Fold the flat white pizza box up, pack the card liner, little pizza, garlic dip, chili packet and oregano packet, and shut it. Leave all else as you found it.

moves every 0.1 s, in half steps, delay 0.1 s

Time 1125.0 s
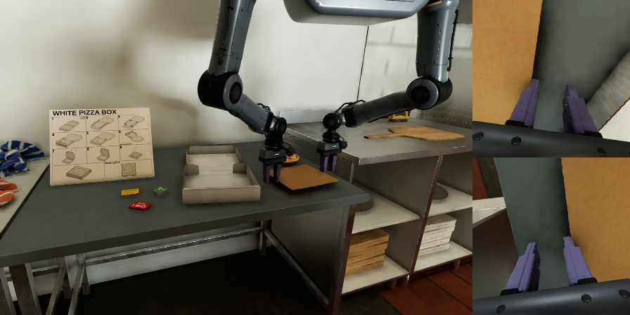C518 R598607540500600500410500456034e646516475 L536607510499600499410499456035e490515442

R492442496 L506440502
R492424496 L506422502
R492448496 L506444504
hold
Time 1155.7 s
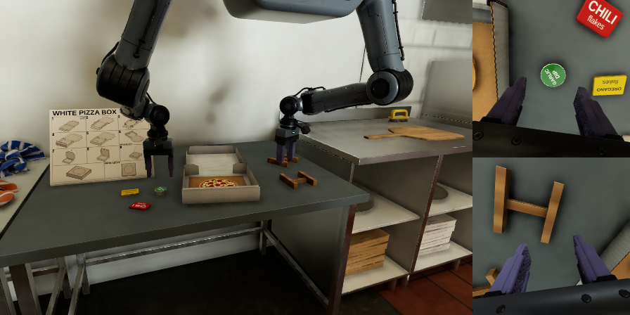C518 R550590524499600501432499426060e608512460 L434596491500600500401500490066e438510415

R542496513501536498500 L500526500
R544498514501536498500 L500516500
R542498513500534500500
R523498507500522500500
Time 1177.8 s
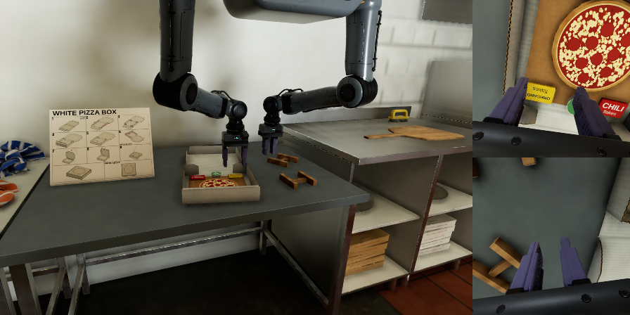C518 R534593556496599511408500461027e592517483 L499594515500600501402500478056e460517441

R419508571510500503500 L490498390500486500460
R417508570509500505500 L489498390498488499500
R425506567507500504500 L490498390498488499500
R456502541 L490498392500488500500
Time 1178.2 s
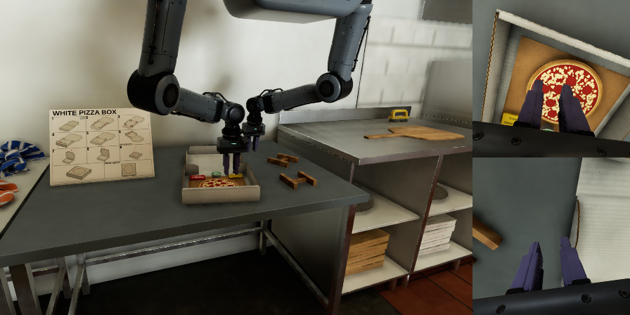C518 R516595572493598517408501461027e579515501 L497594490500600500405500468017e452515419

R486500512 L490498398500488500500
R501502498502500501500 L497500436
L500500479500498500500
hold
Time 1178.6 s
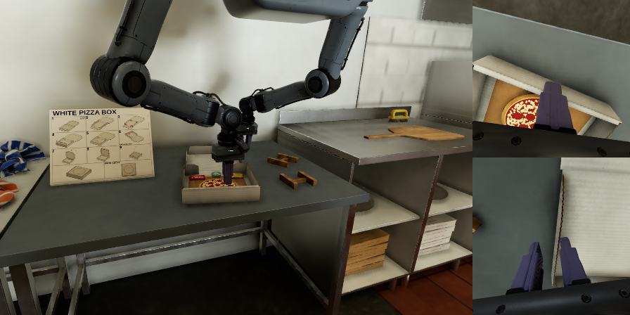C518 R510596577492598519408500461027e574513506 L495593470500600500408500461000e439508407

hold
hold
hold
hold
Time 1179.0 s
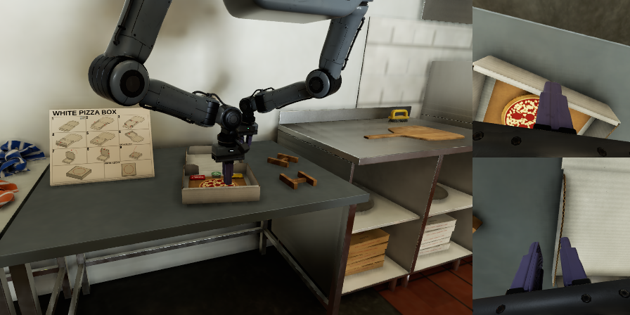C518 R510596578492598519408501461027e574513506 L495593470500600500408500461000e439508407

R501500498
hold
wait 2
B500501499
B503508492
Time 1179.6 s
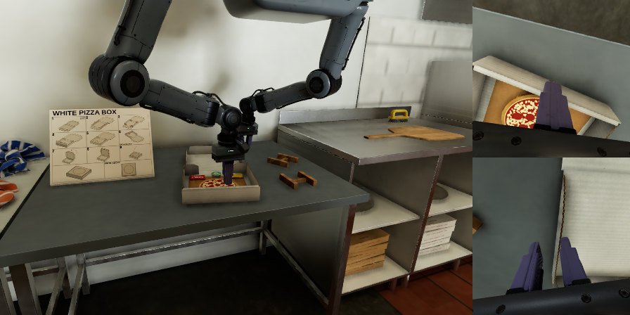C518 R510596577492598519408501461027e574513506 L495593470500600500408500461000e439508407

R498500499 B510520479
B518533466
B523543455
B526547450
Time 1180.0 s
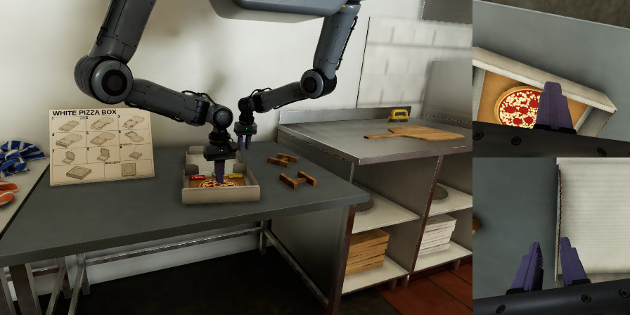C518 R508596579494598520405500468027e569513503 L485593474500600500405500468000e428508414

B526547450
B523542455
B517533464
B511521477
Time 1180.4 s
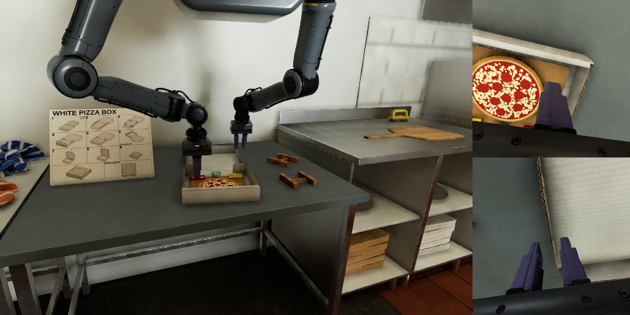C518 R505596584497598521402500483027e554513500 L466593483500600501402500482000e401508432

B504508491
hold
hold
hold
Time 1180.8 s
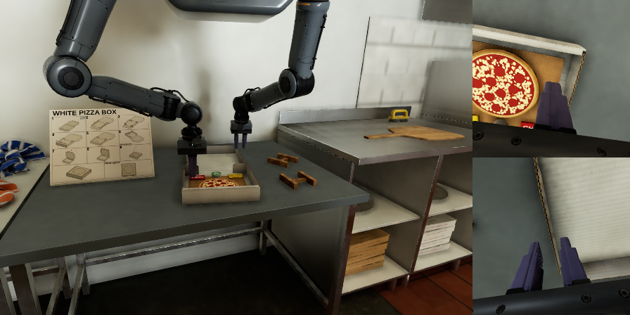C518 R506596585498598521401501485027e550513499 L464593485500600500401500485000e394508438

hold
hold
hold
hold
Le493500520
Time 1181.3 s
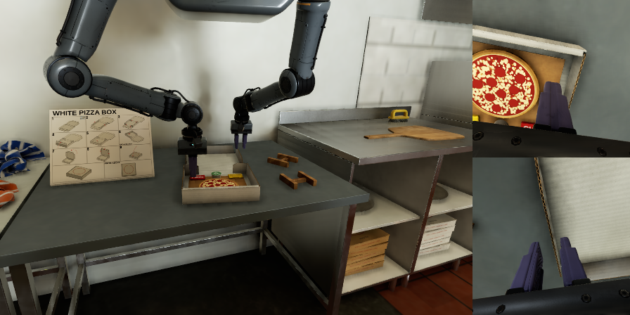C518 R506596585498598521401501485027e550513499 L464593485500600500401500485000e395508438

Le486500541
Le483500549
Le487498549
Le489496552
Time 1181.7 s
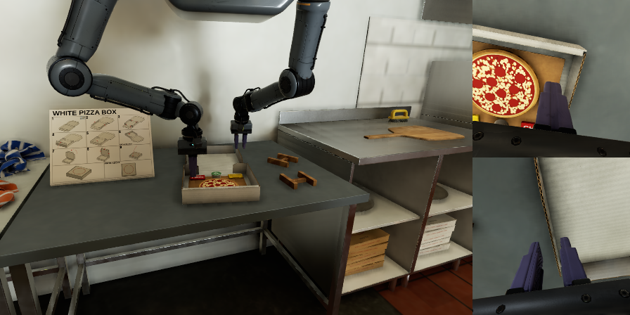C518 R505596585497598521401501485027e550513499 L464593485500600501401500485000e392508446

L502500500e489494556
Le491494560
Le491492562
Le493488564
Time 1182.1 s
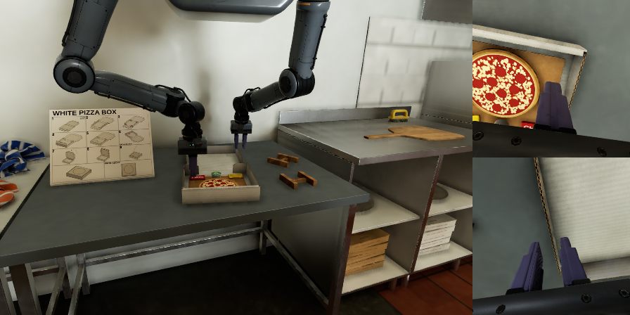C518 R505596585498598521401501485027e550513499 L464593485500600501401500485000e389507458

Le497486566
Le498484568
Le502482570
Le504478572
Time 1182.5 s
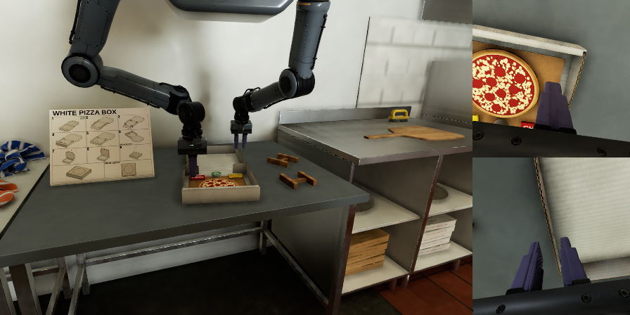C518 R505596585498598521401501485027e550513499 L464593485500600501401500485000e388503473

Le508476573
Le514474571
Le518472573
Le524468573
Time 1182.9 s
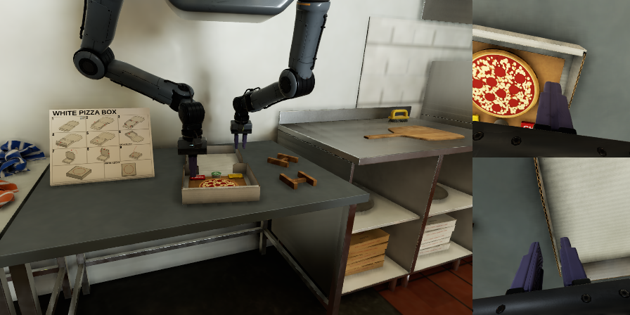C518 R505596585498598521401501485027e550513499 L464593485500600501401500485000e390498489

L502502500496500500500e528468570
L510508507484504497500e531474558
L519516511472506493500e530486538
L525518515466506492500
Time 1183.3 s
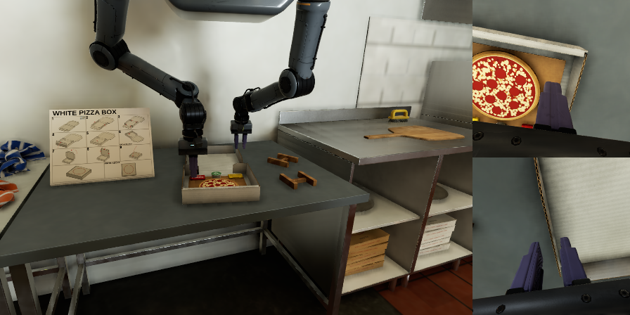C518 R505596585498598521401501485027e550513499 L465594485501600496401500486000e396492504

L525516515466508492500
L525516513466508492500
L523516513464508492500
L525516515464506490500
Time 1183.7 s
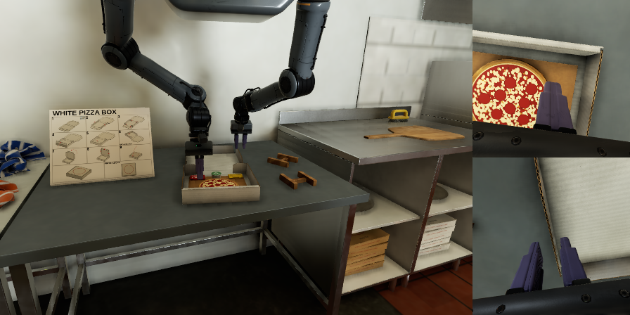C518 R505596585498598521401501485027e550513499 L470598489506595470400503491000e404492508

L525516515466506490500
L523514513466508492500
L523514513468508492500
L519512511472506493500e602502511
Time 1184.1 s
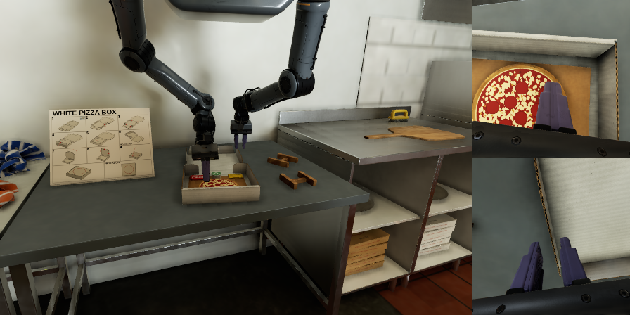C518 R505596585497598521401501485027e550513499 L476602492509584446400508495000e418494511

L512512505474504495500e610498502
L511508511478504497500e623500486
L513502513488502497500e585502484
Le528500493
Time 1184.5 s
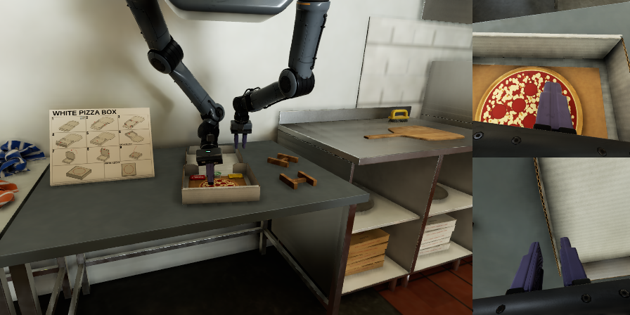C518 R505596585497598521401501485027e550513500 L479604493510571431401511497000e443494510

hold
hold
R512496457498500500473
R523492413496500500500
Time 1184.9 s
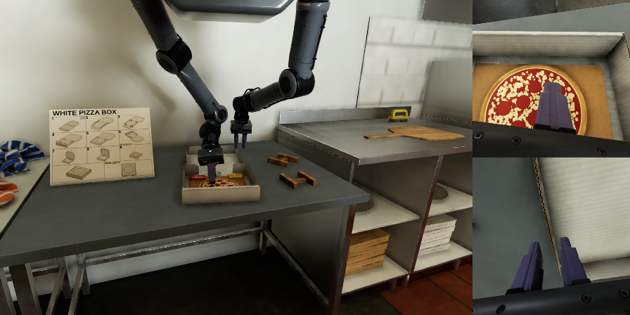C518 R505596585497598521401501485027e550513499 L480604495510569429401512497000e447494509

R530494391494500498500
R527492395494500498500
R525490399494500500500
R525492397494500500500
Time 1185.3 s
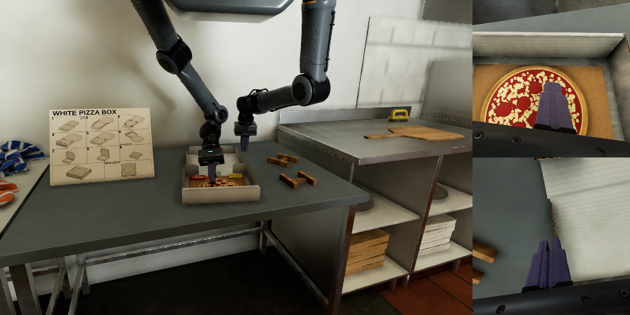C518 R511594564498598517401501485000e559517481 L480604495510569429401512497000e447495509

R523496395494500500500
R519498395494500498500
R517500395494500498500
R517502397494500500500
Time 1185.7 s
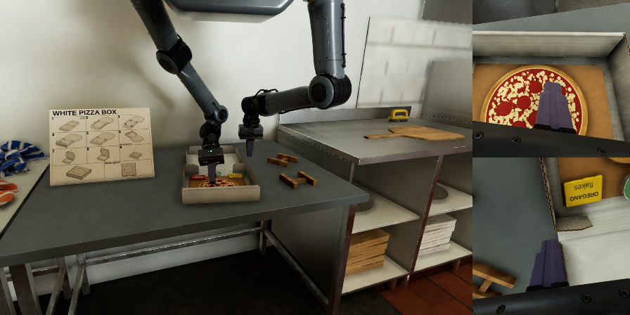C518 R515592541499599513401501485000e569516463 L480604495510569429401512497000e447494509

R517502395494500500500
R517500397494500500500
R515500397494500500500
R513502397494500500500
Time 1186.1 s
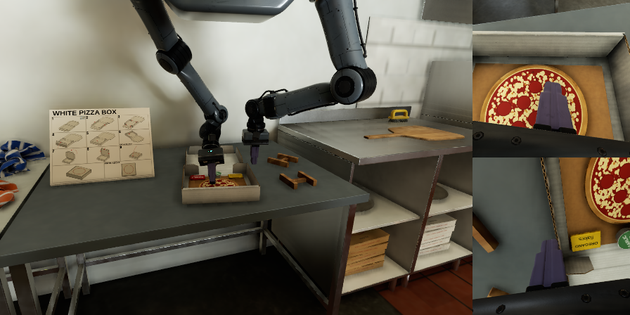C518 R519592518499600509401500485000e580510451 L480604495510569429401512497000e447494509

R507504396494500498500e554472493
R495508398494500498500e546478510
R475514405494500500500e523492521
R462518412494500500500e501508522
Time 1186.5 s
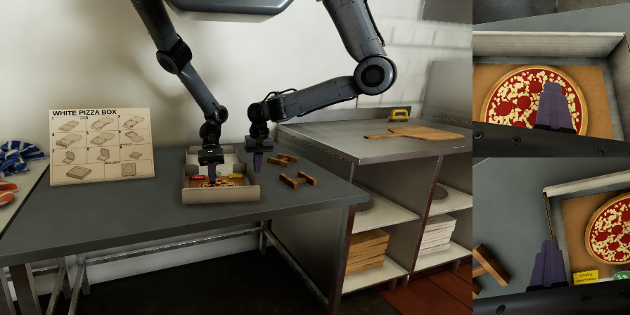C518 R520593494500600505401501485000e592504449 L480604495511569429401512497000e447494509

R467514438494500500500e489512511
R480510467494500500500
R491512488
R498516496
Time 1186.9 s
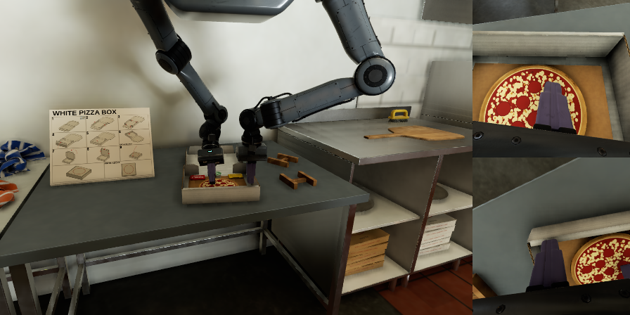C518 R514596480500600501401500485000e591506452 L480604495510569429401512497000e447495509

R500514500
R500512500
R500512500
R500514500
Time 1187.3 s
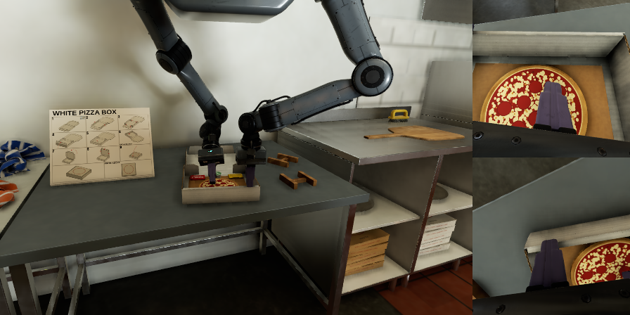C518 R513599480500600500401500486000e590506451 L480604495510569429401512497000e447494509

R500518500
R500522500
hold
hold
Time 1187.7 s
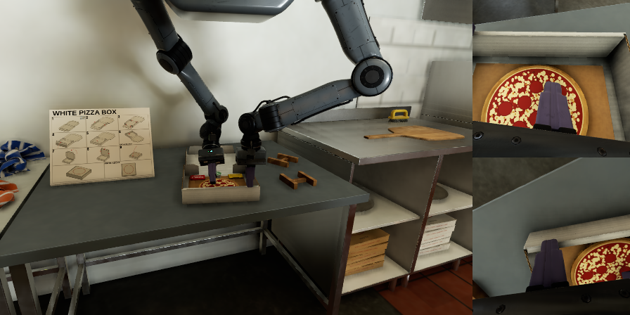C518 R513599480500600500401500486000e589506451 L480604495511569429401512497000e447494509

hold
hold
hold
hold
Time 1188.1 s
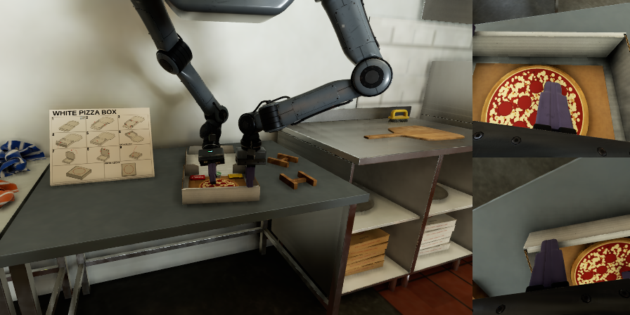C518 R513599480500600500401500486000e589506451 L481604495511569429401512497000e447495509

hold
R500514498
R500508498
R500504498
R500498498
R500492500
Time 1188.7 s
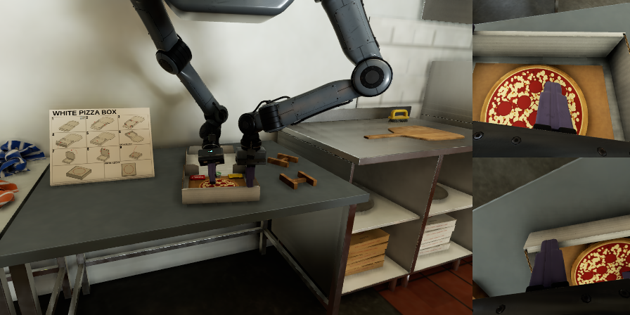C518 R513599480500600500401500486000e589506451 L480604495510569429401512497000e447495509

R504484506500500500526
R526474533502500500500
R545466566504500500500
R539474592506500500500
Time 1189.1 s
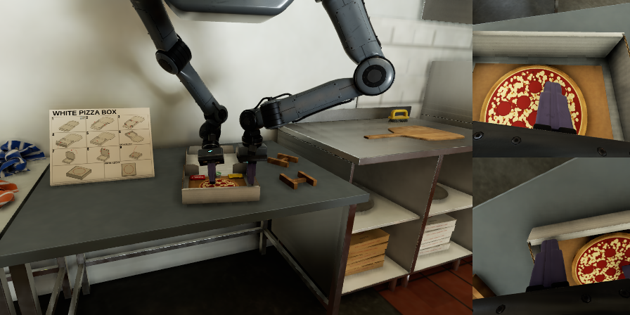C518 R515596483500600501401500486000e592505450 L480604495510569429401512497000e447495509

R519488603506500502500
R500496608506500502500
R492498610506500500500
R488498612506500500500
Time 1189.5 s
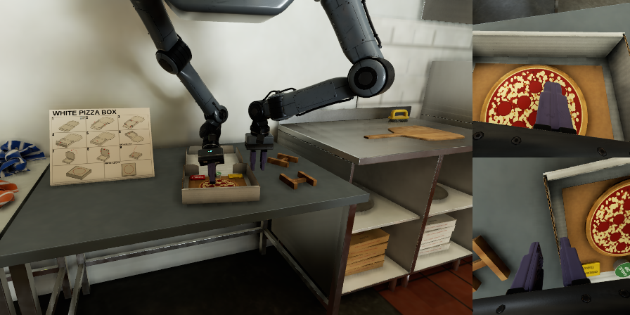C518 R521592505499600505401500486026e586507446 L480604495510569429401512497000e447495509

R484500609506500500500
R482500609508500500500
R482498609508500500500
R482500607506500500500
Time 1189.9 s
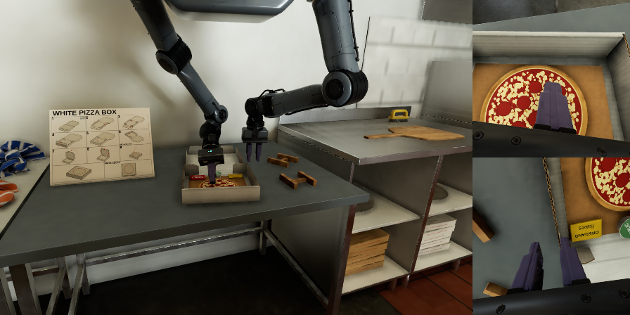C518 R518592530498600510401500485026e573514456 L480604495510569429401512497000e447495509

R480502607506500500500
R480502607506500500500
R476504607506500502500
R472510607506500502500
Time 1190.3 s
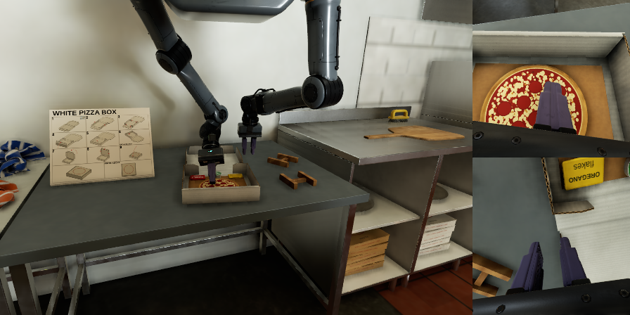C518 R514592551498599514401500485026e562517472 L480604495510569429401512497000e447495509

R471512605508500500500
R469512605508500500500
R471510595506500500500
R481504559
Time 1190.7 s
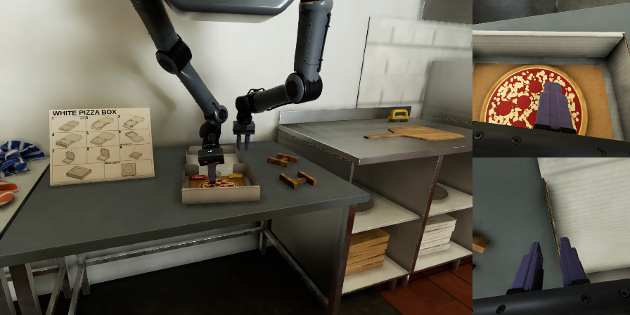C518 R507595577498598519401500485026e552515492 L480604495510569429401512497000e447495509

R495502518
hold
hold
hold
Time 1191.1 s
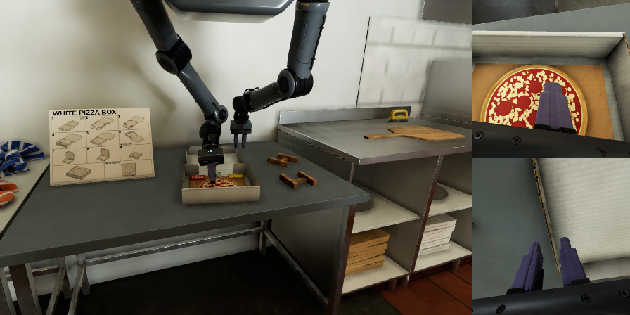C518 R505596585498598520401500485026e549513499 L480604495510569429401512497000e447495509

hold
hold
R502500500
hold
hold
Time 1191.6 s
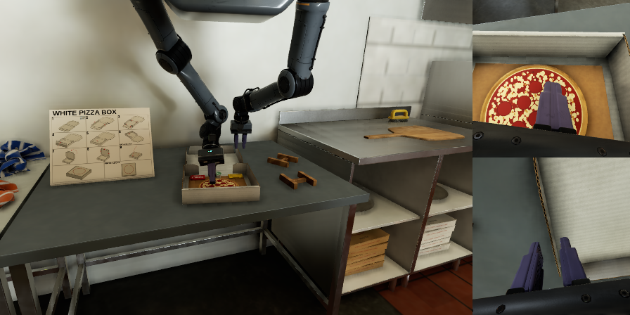C518 R505596585497598520401500485026e549513499 L480604495510569429401512497000e447495509

hold
L491502489510498503500
L483500485520496505500
L474496491526494505500e380510496
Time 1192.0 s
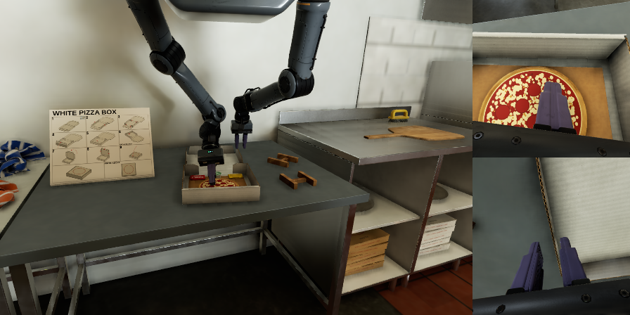C518 R506596585498598520401501486026e549513499 L479604493510573432401511497000e441495510

L477494489530494506500e387508480
L475496483534492508500e395502479
L469494480536492508500
R498504500 L469494480536492508500
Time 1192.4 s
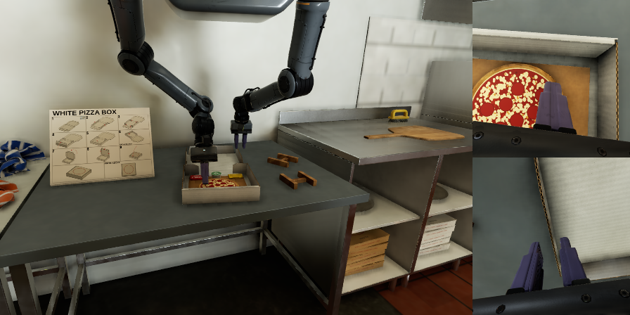C518 R505596585497598520401500485026e549513499 L473603490508588452400506494000e415496507

R500532502 L469494478536492508500
R502562502500500500482 L471496478536492508500
R500560500 L473510485536492510500
R498542500 L481524489536492510500
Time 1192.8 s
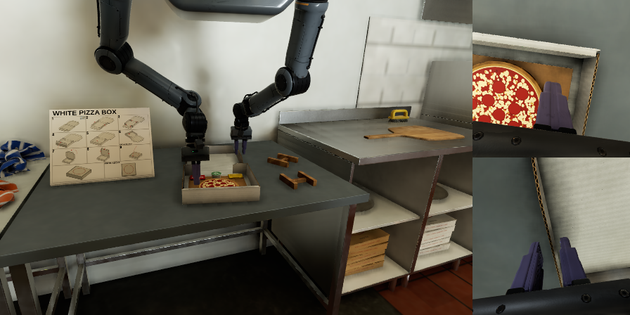C518 R506603585498598520401500486026e547512502 L467602486505597475401503490000e399495502

R500522500 L490534495530494508500
L494538502524496505500e500518470
L498530504514498503500e501516476
R500500500502500500497 L498522500
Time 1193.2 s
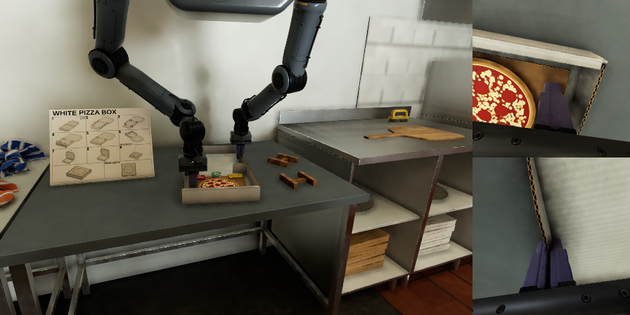C518 R505609585497598520401500485007e544510505 L464609485500600499401500485000e397499495

L500516502
L500512500
L500510500
R500498500 L500512500
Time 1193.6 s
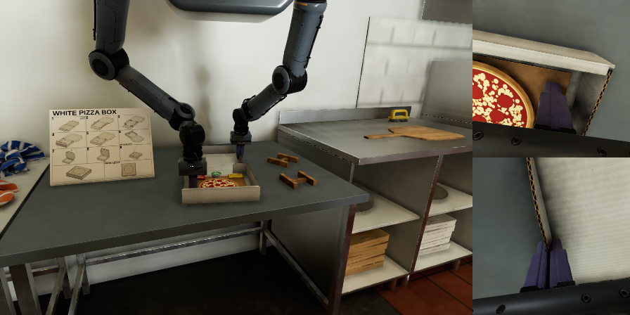C518 R505609585497598521401501485006e545511504 L464612486500600500401500485000e398500494

R500484496506500502500e523510483
R502464492512500503500
R507446480520500503500
R508430470526500503500
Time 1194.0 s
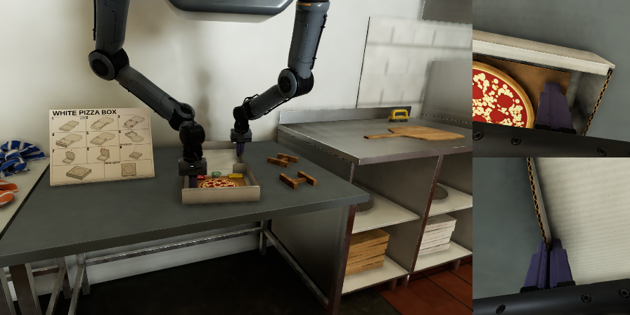C518 R505603584496596528401500485007e549513500 L464612486500600500401500485000e398500493

R508424456528500503500
R507422446530500506500 L498514500
R509428432532500506500
R510434422532500506508
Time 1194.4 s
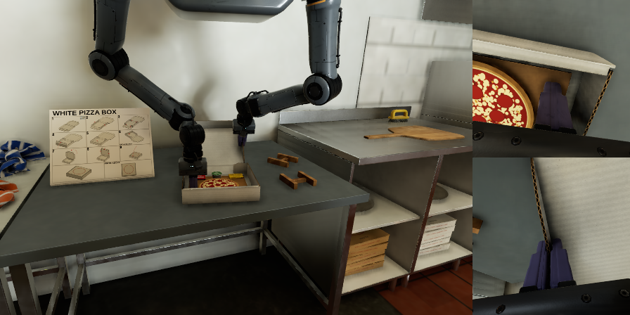C518 R507587574493586551401500486007e568515484 L464612485500600500401500486000e398500494

R510446416532498506500
R512460417534500504500
R514474415532500504500
R514484415530500504500
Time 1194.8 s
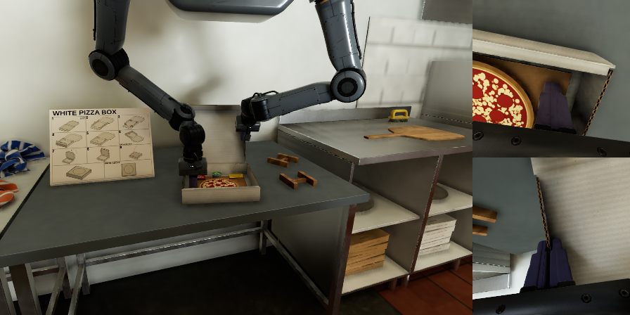C518 R509576555489570570401499485007e584511473 L464612485500600500401500485000e398500494

R514496423528500503500
R511504436524500503500
R508504462514500501500
R503504488
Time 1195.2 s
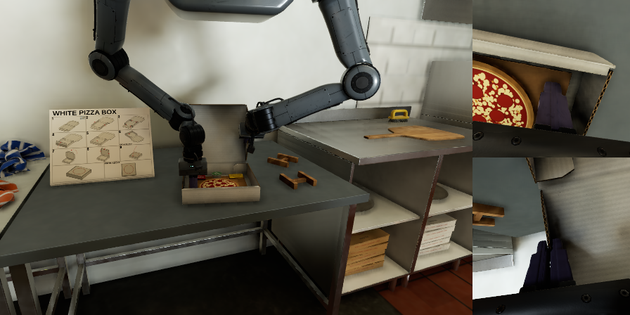C518 R512575539487556582401499485007e587509462 L464612485500600500401500485000e398500494

hold
hold
L494466506
L491420512e462474508
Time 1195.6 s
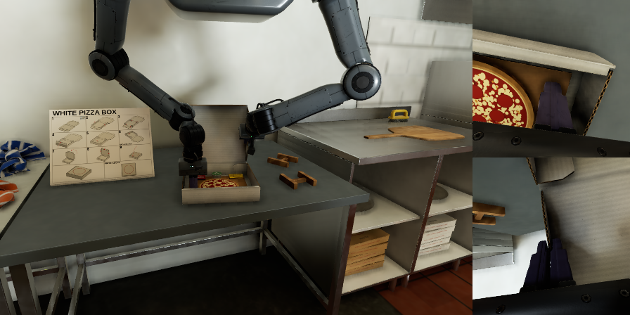C518 R512575539487555583401500485007e587509461 L464611485500600500401500485000e398500494

L487398517502502498500e453464514
L483398523502508494500e447456513
L470406531503512490500e435444511
L460412542505516486500e424430504
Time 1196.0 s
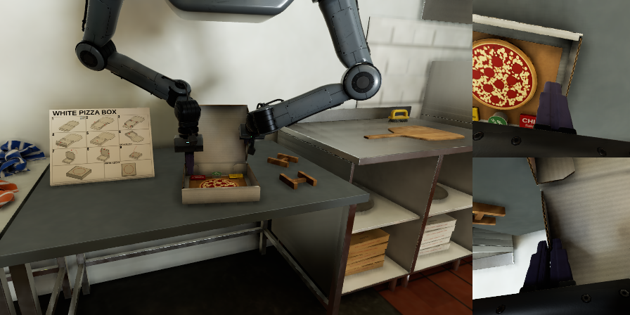C518 R512575539487555583401500485007e587509461 L461589490504600501401504489000e388493496

L451416548505518486500e418424494
L449418549505518486500e421420484
L451420550507518484500e425418474
L453420554507518484500
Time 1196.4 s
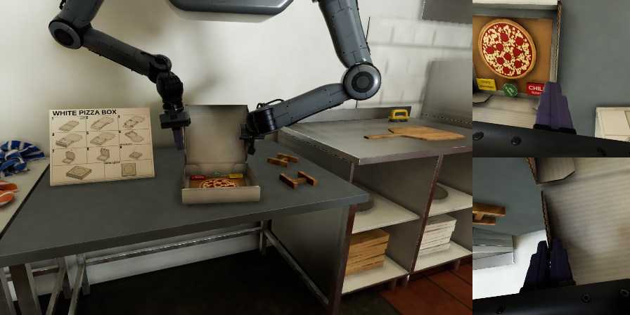C518 R512575539487555583401500485007e587509461 L450571501515599505401515502000e371476494

L459432566505520484500
L466448582505520484500
L473466595505518486500
L481478601505516486500
